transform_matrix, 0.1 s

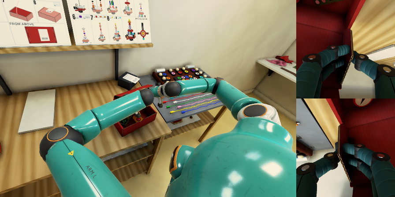R 534 -235 170, 69 -19 -70, 34 94 7, 0, tips 0 -10 144, 12 2 143, -12 7 145. L 552 -29 170, 67 4 -74, -11 99 -5, 0, tips 0 12 144, 12 0 144, -12 -6 146. Base. Camera 137 271 701, 46 -59 -66, -69 -71 15
right matrix: -0.645 0.336 0.686 0.534 0.283 0.939 -0.194 -0.235 -0.710 0.069 -0.701 0.170; gripper: 0.000; thumb: 0.000 -0.010 0.144; index: 0.012 0.002 0.143; middle: -0.012 0.007 0.145
left matrix: -0.737 -0.112 0.666 0.552 -0.117 0.992 0.037 -0.029 -0.665 -0.051 -0.745 0.170; gripper: 0.000; thumb: 0.000 0.012 0.144; index: 0.012 0.000 0.144; middle: -0.012 -0.006 0.146
base: 0.000 0.000 0.000

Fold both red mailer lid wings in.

right matrix: -0.493 0.342 0.800 0.520 0.289 0.932 -0.220 -0.232 -0.821 0.123 -0.558 0.147; thumb: 0.000 0.010 0.133; index: 0.012 -0.009 0.138; middle: -0.012 -0.008 0.137
left matrix: -0.573 -0.148 0.806 0.535 -0.185 0.982 0.049 -0.030 -0.799 -0.121 -0.589 0.154; thumb: 0.000 -0.008 0.134; index: 0.012 0.011 0.138; middle: -0.012 0.013 0.136
